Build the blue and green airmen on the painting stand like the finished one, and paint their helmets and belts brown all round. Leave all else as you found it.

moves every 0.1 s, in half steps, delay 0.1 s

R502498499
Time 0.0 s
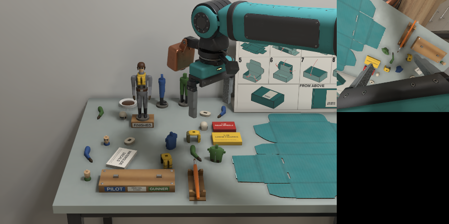C528 R531632507500600500424500435110

B502503500
B506510500
B511521500
B517531500
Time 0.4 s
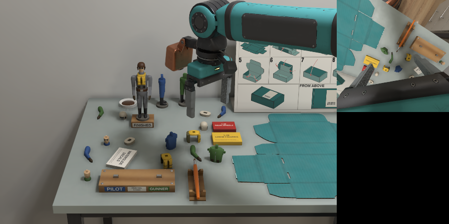C528 R527632507500600500424500435110

B523540500
R499498498 B527547500
B530553500
B532557500
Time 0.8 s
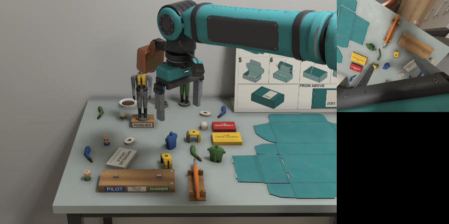C528 R505632502500600500424500435110

B533558500
B532558500
B531555500
B529551500
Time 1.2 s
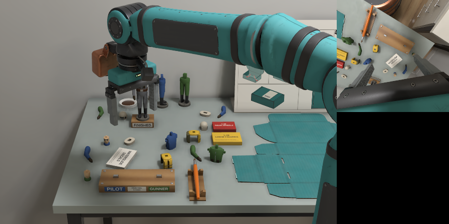C528 R477632497500600500424500435110

B526545500
B521538500
B516529500
B510518501
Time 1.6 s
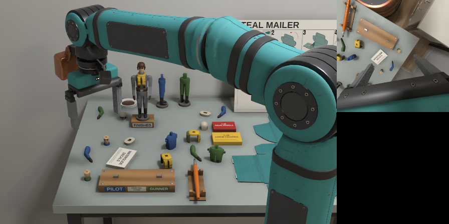C528 R458632493500600500424500435110

B504508501
hold
hold
hold
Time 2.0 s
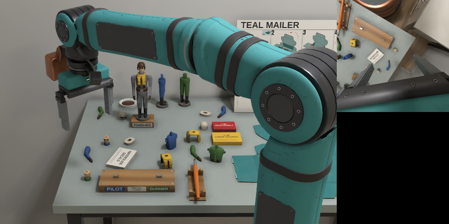C528 R456632492500600500424500435110

hold
R512480518
R525466538500500500460
R545464572500500500460
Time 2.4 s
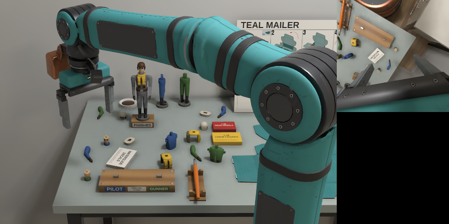C528 R458630496500600500424500435097

R560476599500500500460
R570488616500500500460
R573494621500498500469
R573496621502488499500
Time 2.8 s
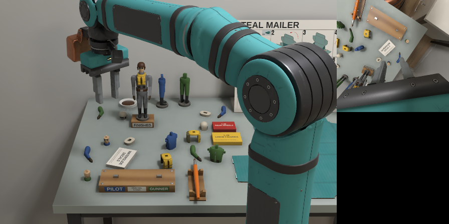C528 R469627516500600499424499435026

R573498621502474499500
R573500621505452497500
R571504621505434497500
R569504614505422495500
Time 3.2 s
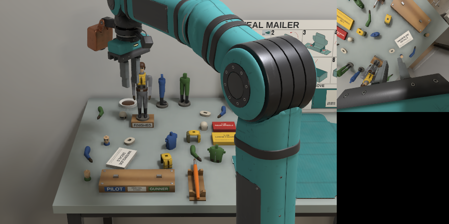C528 R482627539500600501444501417026

R564506609506418493500
R561506602508416492500
R558506599508416492500
R557506594506416491500
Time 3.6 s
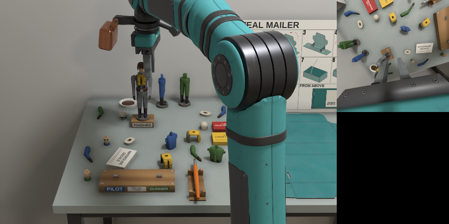C528 R494629559503600506495506400026

R555508596505418489500
R557510596506418487500
R557512596506418485500
R560516601506418485500
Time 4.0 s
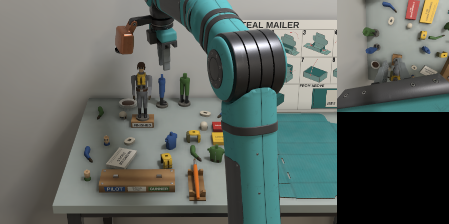C528 R504631578505599511547507412026

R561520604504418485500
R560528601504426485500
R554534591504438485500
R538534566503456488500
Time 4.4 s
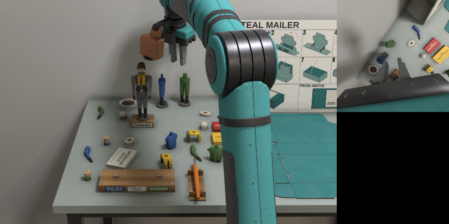C528 R515636597508598517583503445026

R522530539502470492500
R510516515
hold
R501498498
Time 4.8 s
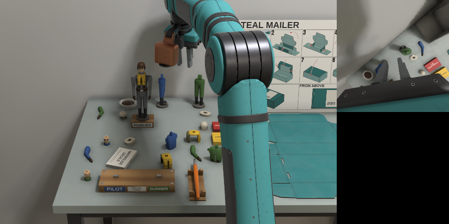C528 R519641602509598518590500456026

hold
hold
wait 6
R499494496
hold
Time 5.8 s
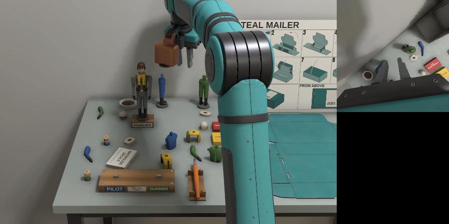C528 R518641602509598518590500456026

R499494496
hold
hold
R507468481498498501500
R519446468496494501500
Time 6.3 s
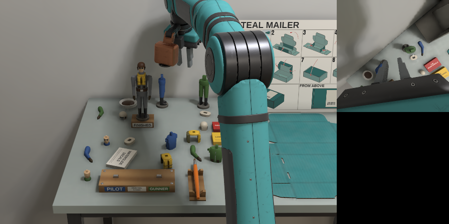C528 R518640602509598518590500456026

R551462464498492501500
R578504472500490500500
R576532486502492499500
R555530494505494497500
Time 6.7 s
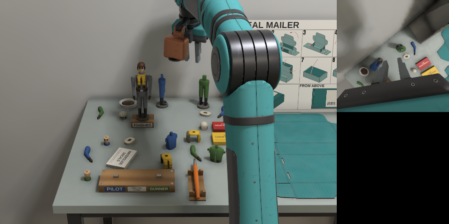C528 R529637597507598517592500461026

R526516497
R511506499
hold
hold
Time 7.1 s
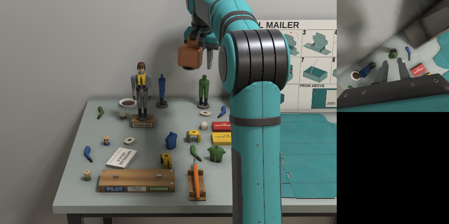C528 R534640597508598519593500463026

hold
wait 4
R502514501
R503532505500502500500
R504546507
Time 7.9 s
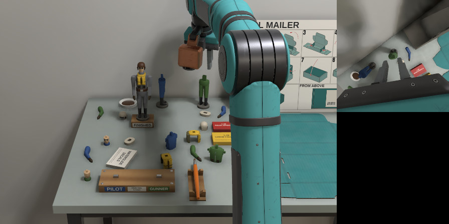C528 R534642597508598519593500463026

R502544507
R503532505
R502522501
R502510501
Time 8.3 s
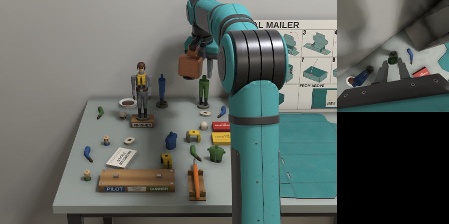C528 R535650599508598519592500462026

hold
hold
R499496498500500500474
hold
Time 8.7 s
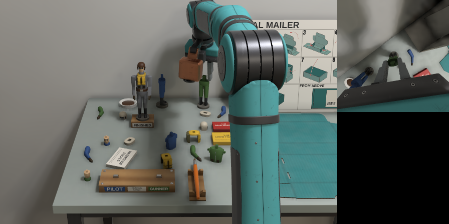C528 R535651599508598519592500462026

hold
hold
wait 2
R496474482499508502500
R490454462499518504500
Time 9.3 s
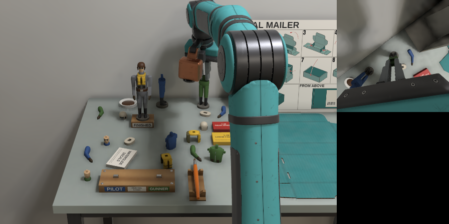C528 R535650599508598519592500461011

R475442425498538508500
R465450393497558512500
R459462377496574515500
R460470373494580515500
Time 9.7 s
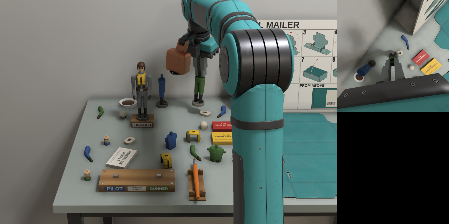C528 R529641582507599515574505433011

R460476379492582514500
R463480386491582512500
R465480391491582510500
R465482391492584508500
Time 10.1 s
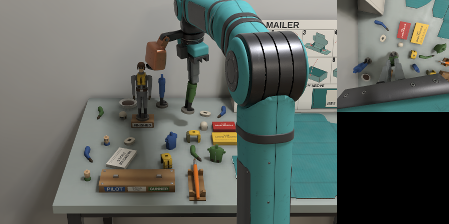C528 R522638560505600507528505404011

R467482394492584506500
R466484395490584506500
R466486395489582503500
R466486395489582501500
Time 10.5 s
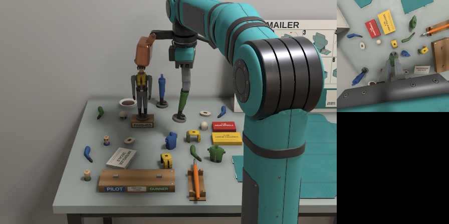C528 R516635541503600498474499403011

R464488395490582499500
R467488394488584497500
R465490391489584495500
R463492386489584495500
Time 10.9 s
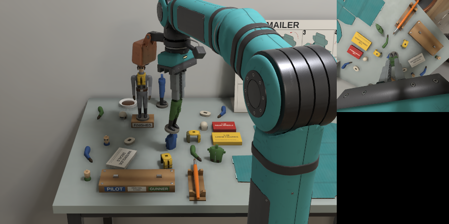C528 R509633521502599490428494431011

R460494379488582492500
R459498377488580491500
R462508380489574489500
R465516391491564489500
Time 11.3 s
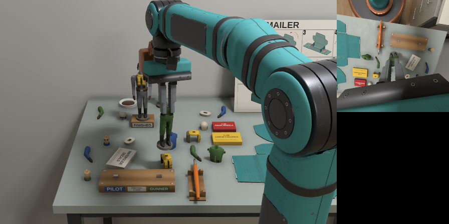C528 R502634499501598482403497476011

R474524418494546492500
R485526450497530495500
R493520479
R498508493498506499500
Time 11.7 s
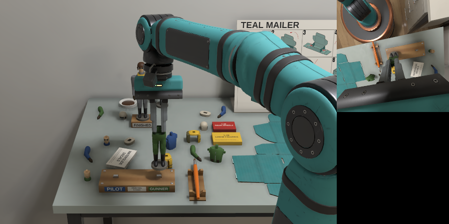C528 R498638488500598479400500499011

R501500498
hold
hold
hold
hold
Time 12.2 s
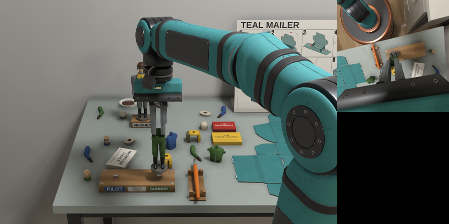C528 R498639488500598479400500500011

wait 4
R502498501
hold
hold
hold
R502512499501500502500
R502524501
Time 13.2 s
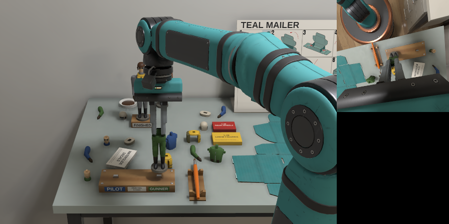C528 R498639488500598479400500500011

R502528501
R500524500
R501520498
R501518498
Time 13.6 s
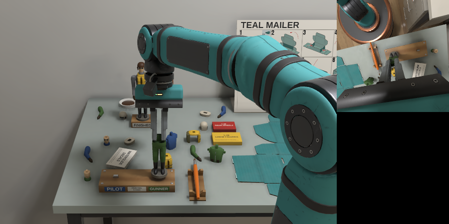C528 R499644488499598479400499500011

R501522496
R501526496
R503526497
hold
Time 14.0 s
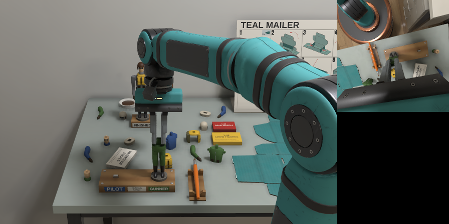C528 R498645488499598479400499500011

hold
R502516499
R502506499
R502500499
R502494501
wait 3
R502494501500500500512
hold
hold
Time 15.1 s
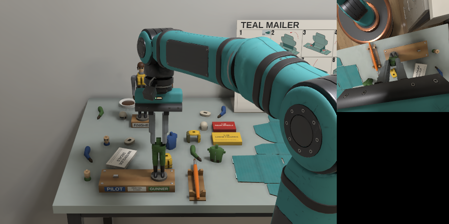C528 R498645488499598479400499500023

hold
R501484504
R502460515502496501500
R500442548504484501526
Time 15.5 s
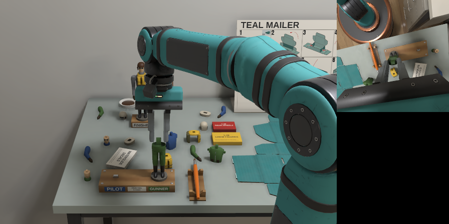C528 R499642490499598479400499499023

R497442588507466504500
R495454625507448504500
R497466642510438503500
R498470646511430499500
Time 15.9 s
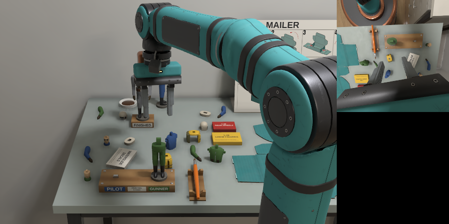C528 R498633510502599484404497471049

R498474646511424497500
R497476648510418494500
R497482648508416492500
R497484648507414489500
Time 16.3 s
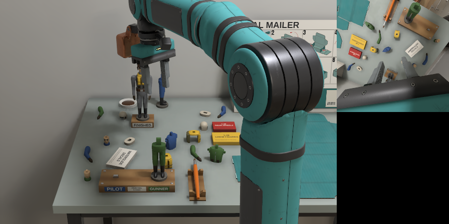C528 R497629538511599493431503427049

R497488648506414485500
R497492648503416482500
R497498648501418480500
R497506648498422479500
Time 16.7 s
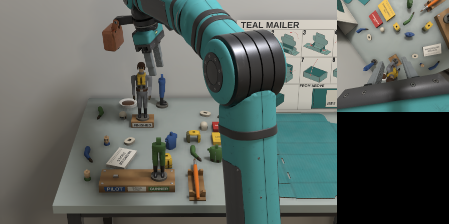C528 R496628566522598504480509402049

R498514646496426478500
R496530636493434479500
R497548617493444479500
R498556584494456484500
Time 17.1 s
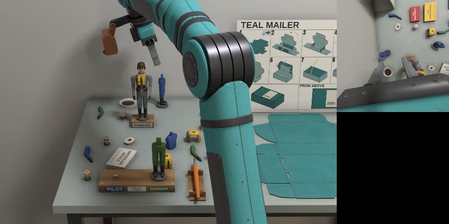C528 R495633592531594511525504403049

R500552548497470489500
R499534518500484494500
R499516502
hold
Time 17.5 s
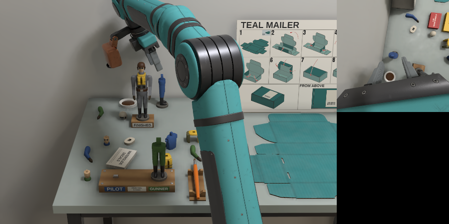C528 R495641599534593514538500408049

hold
hold
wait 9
R505516497
R509534498500502500500
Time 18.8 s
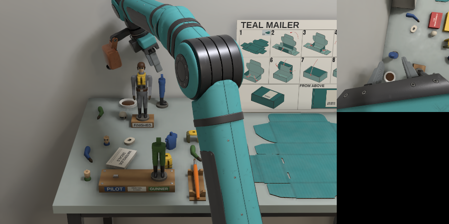C528 R495642599534593515538501407049

R514548502
R515546504
R516542502
R514534502
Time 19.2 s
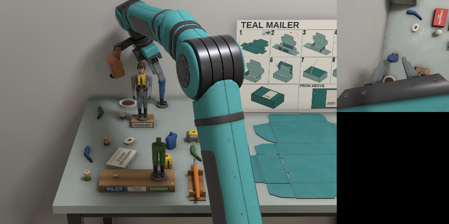C528 R498651600534593514537500407049

R512526501
R508518502
R504510499
hold
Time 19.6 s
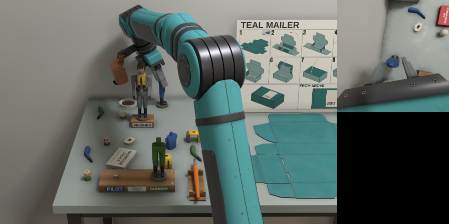C528 R500656601534593514537500407049

hold
hold
R501496498500500500460
R501496498500500500460
R501496498500500500460
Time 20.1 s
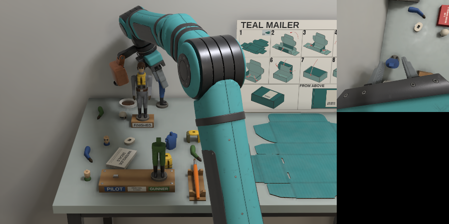C528 R500656600534593514537500407034

hold
hold
hold
R499466496500498500500
R497432495498496501500
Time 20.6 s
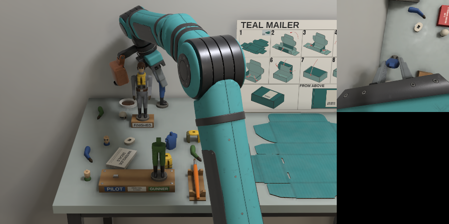C528 R500655601534593514537500407033

R491394489497494503500
R482376483496492505500
R471368471496488505500
R460368462496486505500
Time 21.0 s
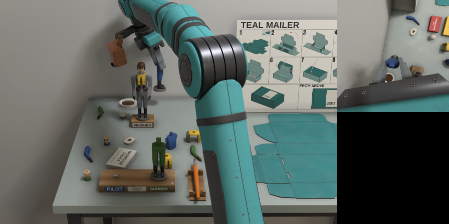C528 R497634598531594514543499409033

R450376453496484505500
R442382445499482504500
R435394435499482504500
R425408426499482504500
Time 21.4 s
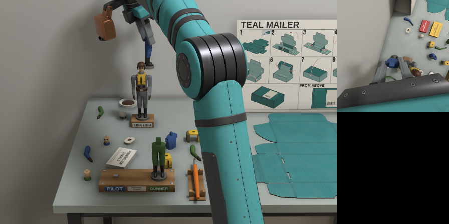C528 R487612588526595515553499415033

R415432417501482502500
R408460411502480501500
R410504411502480501500
R416546419502482501500
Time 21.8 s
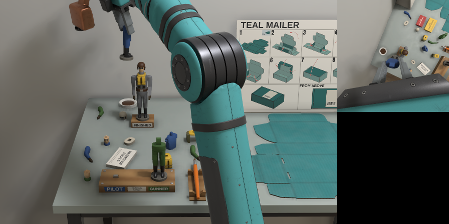C528 R470604573524595519563500422033

R432586436502482499500
R449610451502482499500
R468626466503482497500
R479628478505484497500
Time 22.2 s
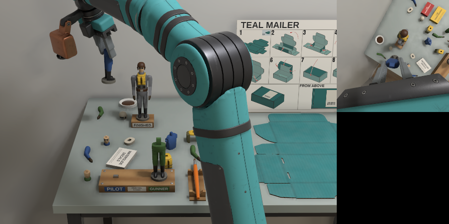C528 R460623563523594524571501430033

R487622486505488495500
R492608490503490497500
R497584495501492496500
R501556498
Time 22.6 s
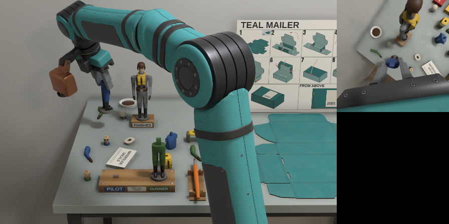C528 R458644561524593528576500435033

R501526498
R501508496
R501498498502500501500
hold
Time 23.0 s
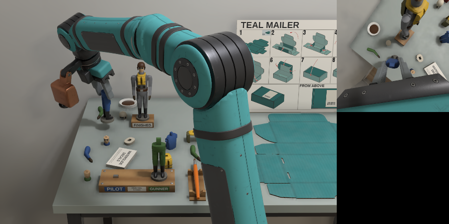C528 R458648561524593528577500436033

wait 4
R502496499
hold
hold
hold
R503512503
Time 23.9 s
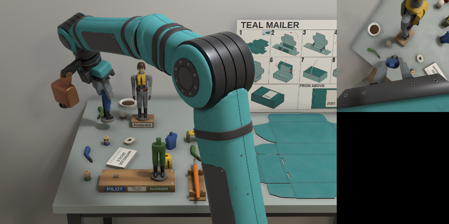C528 R458648561524593529577500436033

R506524508
R510532509
R509528506
R507520504
